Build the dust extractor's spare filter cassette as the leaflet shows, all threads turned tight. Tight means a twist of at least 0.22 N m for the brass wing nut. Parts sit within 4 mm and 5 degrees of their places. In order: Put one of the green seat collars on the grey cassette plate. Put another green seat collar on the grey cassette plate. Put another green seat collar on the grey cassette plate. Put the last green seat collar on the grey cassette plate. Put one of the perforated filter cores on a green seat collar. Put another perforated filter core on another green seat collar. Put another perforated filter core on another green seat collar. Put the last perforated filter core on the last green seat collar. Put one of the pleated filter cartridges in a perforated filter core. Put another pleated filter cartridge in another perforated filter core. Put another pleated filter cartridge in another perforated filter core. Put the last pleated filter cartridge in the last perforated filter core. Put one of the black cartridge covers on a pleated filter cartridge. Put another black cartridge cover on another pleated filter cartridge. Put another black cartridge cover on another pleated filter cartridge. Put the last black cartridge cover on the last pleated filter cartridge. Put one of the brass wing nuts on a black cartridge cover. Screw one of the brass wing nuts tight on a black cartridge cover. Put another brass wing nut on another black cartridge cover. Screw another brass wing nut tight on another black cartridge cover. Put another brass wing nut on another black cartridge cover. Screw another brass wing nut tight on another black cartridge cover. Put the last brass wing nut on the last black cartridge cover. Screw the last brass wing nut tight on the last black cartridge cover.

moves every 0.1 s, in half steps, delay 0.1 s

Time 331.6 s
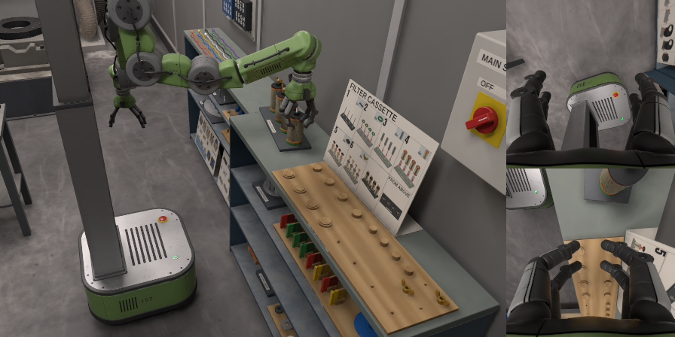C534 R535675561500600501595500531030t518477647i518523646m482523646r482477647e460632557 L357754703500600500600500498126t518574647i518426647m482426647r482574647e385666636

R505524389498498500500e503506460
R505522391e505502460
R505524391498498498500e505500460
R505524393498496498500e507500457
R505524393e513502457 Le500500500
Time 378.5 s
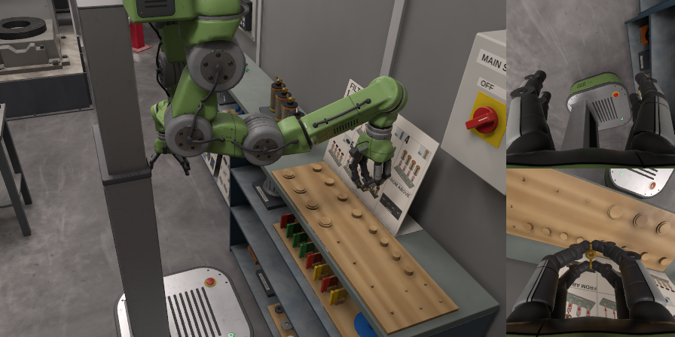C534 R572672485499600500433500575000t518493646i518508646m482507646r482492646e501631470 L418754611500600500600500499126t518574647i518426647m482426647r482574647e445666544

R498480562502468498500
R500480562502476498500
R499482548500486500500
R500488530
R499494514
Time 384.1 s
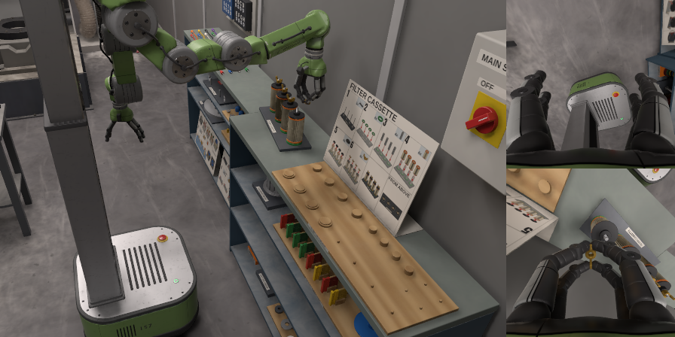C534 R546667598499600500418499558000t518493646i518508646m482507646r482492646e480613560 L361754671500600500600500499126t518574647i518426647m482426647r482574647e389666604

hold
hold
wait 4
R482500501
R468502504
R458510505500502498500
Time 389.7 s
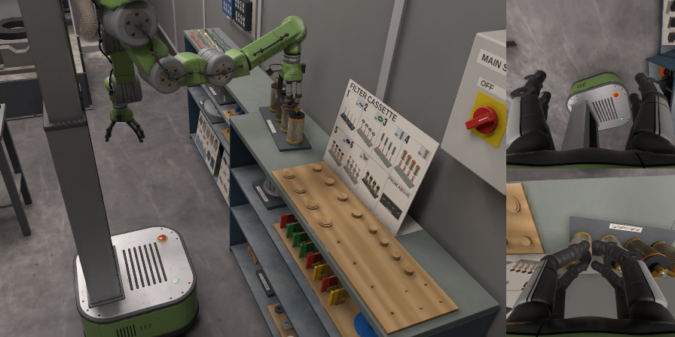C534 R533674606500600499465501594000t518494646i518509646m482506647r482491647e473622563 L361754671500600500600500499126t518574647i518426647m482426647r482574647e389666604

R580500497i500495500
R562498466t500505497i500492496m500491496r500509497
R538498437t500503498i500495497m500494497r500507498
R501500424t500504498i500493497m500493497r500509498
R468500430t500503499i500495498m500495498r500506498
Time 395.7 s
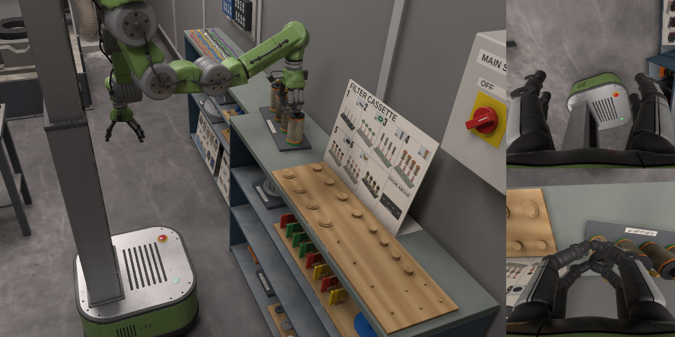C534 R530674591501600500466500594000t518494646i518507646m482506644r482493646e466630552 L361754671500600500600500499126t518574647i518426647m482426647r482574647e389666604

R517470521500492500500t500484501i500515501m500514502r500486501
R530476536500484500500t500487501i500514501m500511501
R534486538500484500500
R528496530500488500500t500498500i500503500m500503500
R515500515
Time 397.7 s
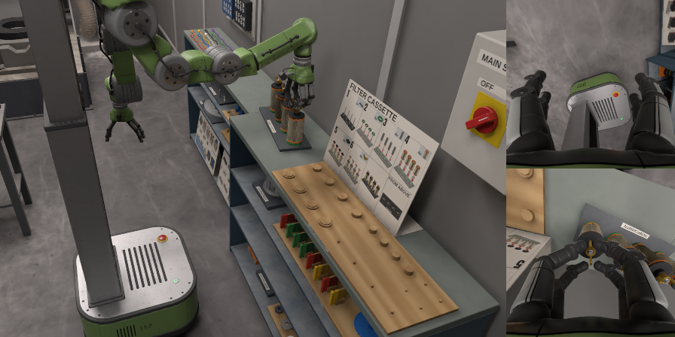C534 R538675600500600500441500581011t518486646i518514646m482513646r482487646e473624559 L361754671500600500600500499126t518574647i518426647m482426647r482574647e389666604

R500504498500500500500
hold
R498498498
Rt500503499i500498500m500498500r500502500
Rt500506499i500496500m500496500r500504500
Rt500505500i500496500r500504500
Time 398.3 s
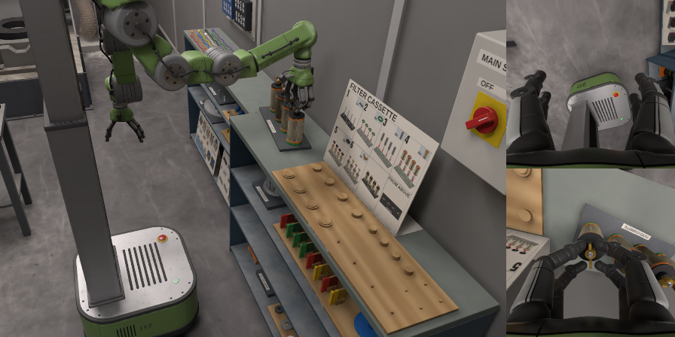C534 R538676600500600500441500581011t518487646i518514646m482513646r482487646e473625559 L361754671500600500600500499126t518574647i518426647m482426647r482574647e389666604

Rt500504500i500496500m500496500r500505500
Ri500496500m500496500r500505500
Rt500499500i500496500m500496500r500505500
Ri500495500m500500501r500500499
Rt500504499i500495498m500495498r500506498
Rt500513494i500483491m500482491r500519491
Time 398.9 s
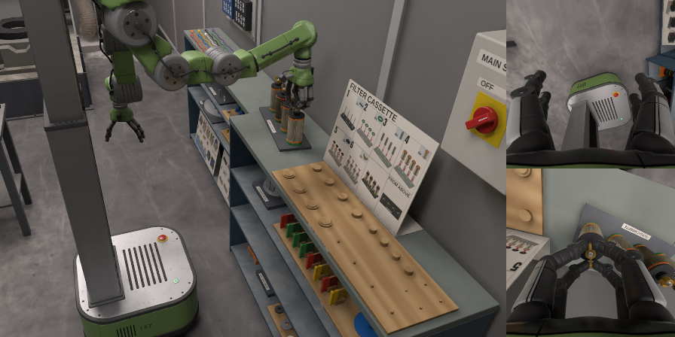C534 R538676600500600500441500581002t518490647i518508647m482509647r482491647e473625559 L361754671500600500600500499126t518574647i518426647m482426647r482574647e389666604

Rt500520489i500473483m500472483r500529483
R498498498500506500500t500521488i500471481m500470481r500532480
R498498498500538500500
R498498498500576500500r500530481
R498496498500594500500
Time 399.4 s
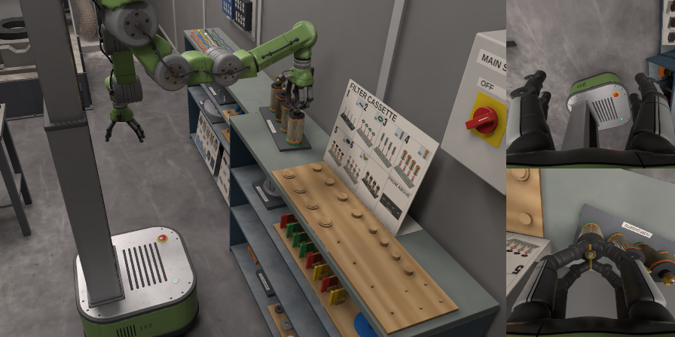C534 R538676599500600500450500587000t518493646i518506645m482507646r482493646e473625559 L361754671500600500600500499126t518574647i518426647m482426647r482574647e389666604

R498498498500598500500
R498498498500600500500
R498496498500600500500
R498498498500600500500
R498498498500598500500
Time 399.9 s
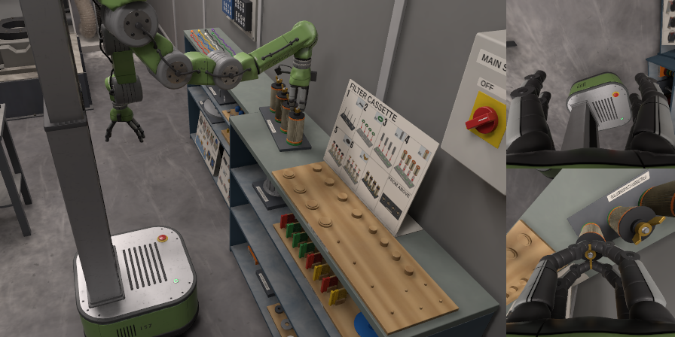C534 R538676599500600499542501591000t518492646i518506645m482507646r482494646e474628559 L361754671500600500600500499126t518574647i518426647m482426647r482574647e389666604

R498496498500592498500
R498496498502582498500i500473483r500528482
R498498500502566500500
R498498500500552500500i500475484r500527483
R498496498500540500500
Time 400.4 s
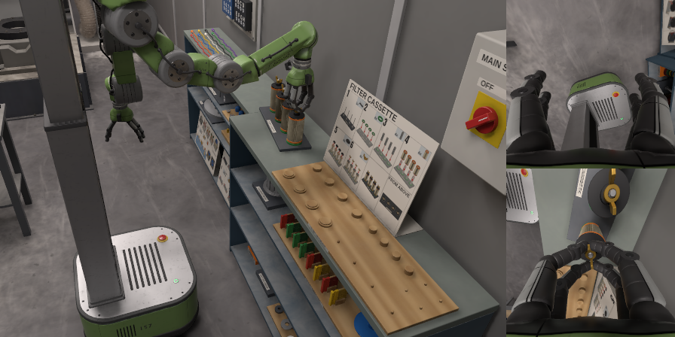C534 R538677599500600500591500542000t518491646i518505645m482509646r482495645e474630559 L361754671500600500600500499126t518574647i518426647m482426647r482574647e389666604

R498496498500528500500
R500498500500516500500
Rt501523487i500476485r500525484
hold
hold
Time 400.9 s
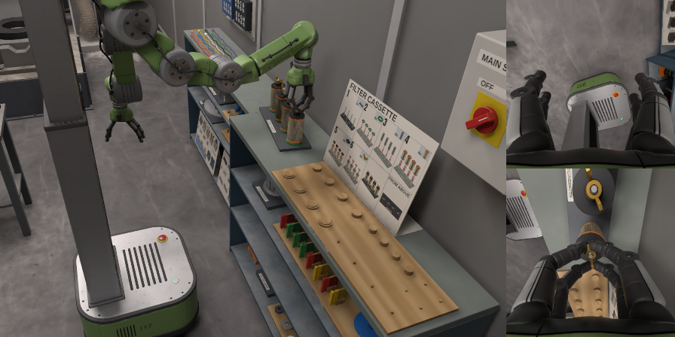C534 R538676599500600499596500527000t518491646i518505645m482510646r482496645e474631559 L361754671500600500600500499126t518574647i518426647m482426647r482574647e389666604

Rt501518491i500482490m500475487r500519489
Rt500506498i500494497m500491497r500507497
Rt500499500i500501500m500501500r500499500
R498498498t500499500i500501500m500501500
Rt500499499i500502500m500502500r500499499
Rt500499499i500502499r500499499
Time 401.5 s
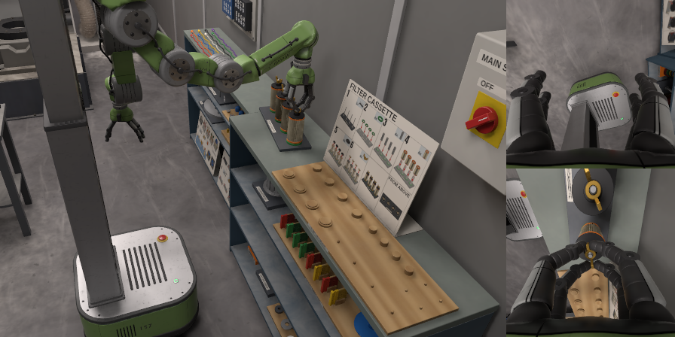C534 R538676599500600500597500526002t518488647i518506645m482512647r482494646e474631559 L361754671500600500600500499126t518574647i518426647m482426647r482574647e389666604

Rt500496500i500507500m500504500r500493500
Rt501495500i500508501r500491501
Rt501497500
Rt501500500i500504501
Rt500501500
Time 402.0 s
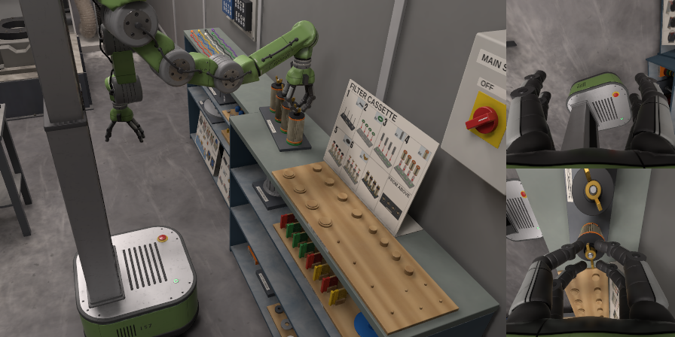C534 R538676599500600499597500526015t519484646i518515646m482516647r482485646e474631559 L361754671500600500600500499126t518574647i518426647m482426647r482574647e389666604

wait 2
R500480498t500494500i500507500m500505499r500494500
R500458498t500489500i500512500m500511499r500488500
R500428498t500484500i500517500m500516500r500484500e508458503 Le500500500
R498414498e508444505 Le500500500
R498410498e508434505 Le500500500
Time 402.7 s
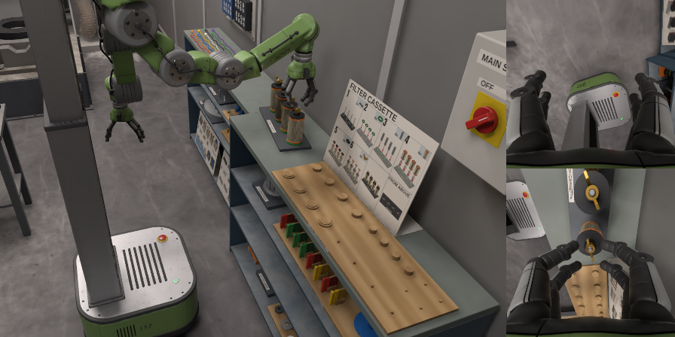C534 R538666599500600500597500526041t518471647i518528646m482528647r482472647e475623560 L361754671500600500600500499126t518574647i518426647m482426647r482574647e389666604

R498424498r500497500e504436504 Le500500500
R498446498e502448502 Le500500500
R498468498e504468500
R498484498e504486500
Re504494500
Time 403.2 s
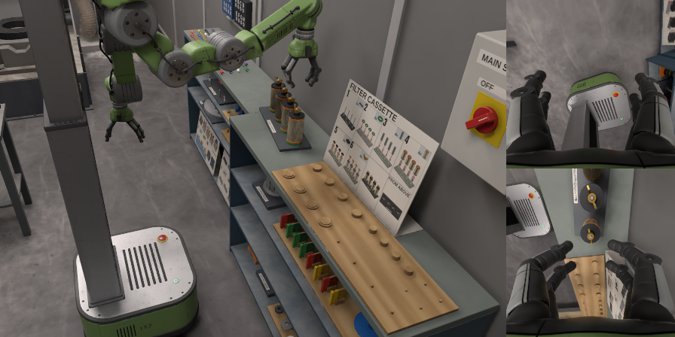C534 R538652600500600500597500526050t518467646i518533646m482533647r482467647e476613561 L361754671500600500600500499126t518574647i518426647m482426647r482574647e389666604

hold
hold
hold
hold
hold
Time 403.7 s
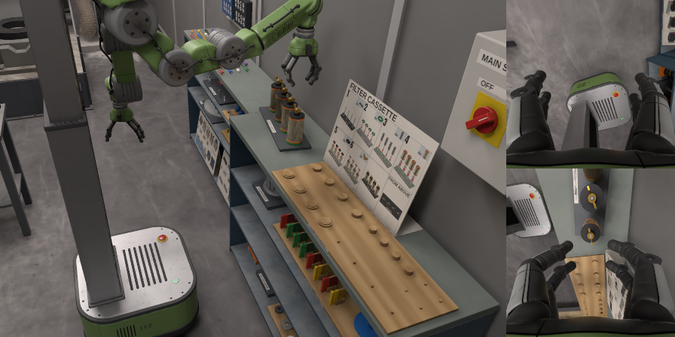C534 R538651600500600499597500526050t518467646i518533646m482533647r482467647e476613561 L361754671500600500600500499126t518574647i518426647m482426647r482574647e389666604

hold
hold
hold
hold
hold
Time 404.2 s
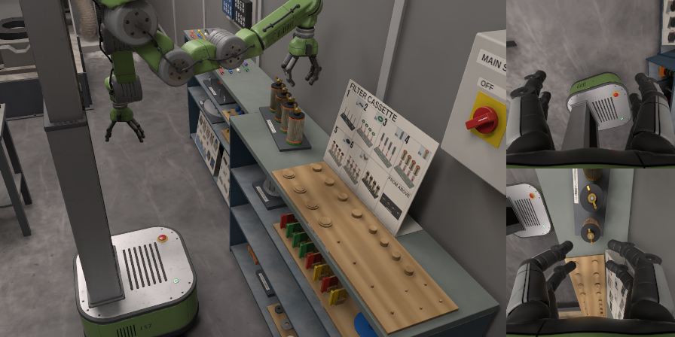C534 R538651600500600499597500526050t518467646i518533646m482533647r482467647e476613561 L361754671500600500600500499126t518574647i518426647m482426647r482574647e389666604

done
